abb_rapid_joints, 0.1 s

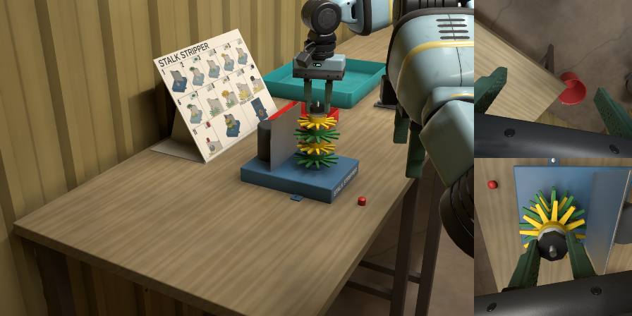R joints -9 135 37 84 124 -83 122, 549 -390 194, -1 0 -100, 98 -19 -1, 33. L joints 138 18 -67 97 -70 115 -93, 428 57 287, 0 0 -100, 0 100 0, 110. Torso joints 342. Base. Camera 586 820 629, 11 -90 -42, -99 -12 -2
T_ROB_R: MoveAbsJ [-9.0,134.9,37.4,84.0,123.9,-82.8,121.8], vmax, fine, tool0;
T_ROB_R: g_MoveTo 32.6;
T_ROB_L: MoveAbsJ [137.6,17.9,-66.7,96.8,-69.6,115.1,-93.3], vmax, fine, tool0;
T_ROB_L: g_MoveTo 110.0;
Set_torso [341.8];
Set_base [0.0,0.0,0.0];

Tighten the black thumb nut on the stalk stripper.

T_ROB_R: MoveAbsJ [-8.6,134.7,37.1,84.6,123.7,-82.2,123.5], vmax, fine, tool0;
T_ROB_R: g_MoveTo 46.6;
Set_base [0.2,0.1,0.0];
